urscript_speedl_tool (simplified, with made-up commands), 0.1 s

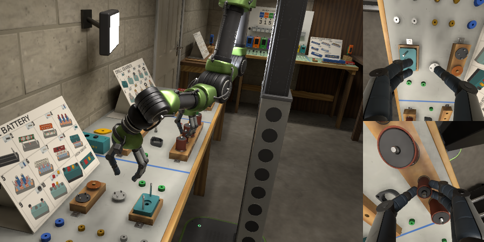R 63 569 1329, 1 100 0, 80 -1 -61, 20, tips 0 -19 145, 12 19 146, -12 18 146. L -123 498 828, 0 100 0, -96 0 27, 43, tips 0 30 145, 12 -29 146, -12 -29 147. Base. Camera 648, 3 36 93, 100 -8 0

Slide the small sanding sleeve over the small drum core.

right: speedl(in_tool([0.000, 0.000, 0.000, 0.00, 0.00, 0.00]), a=5)
right: rq_move(207)
right: set_thumb([0.000, -0.031, 0.001])
right: set_index([0.000, 0.028, -0.009])
right: set_middle([0.000, 0.037, -0.001])
left: speedl(in_tool([0.000, 0.000, 0.000, 0.00, 0.00, 0.00]), a=5)
left: rq_move(169)
left: set_thumb([0.000, 0.000, 0.000])
left: set_index([0.000, 0.000, 0.000])
left: set_middle([0.000, 0.000, 0.000])
set_base([0.000, 0.000, 0.00])
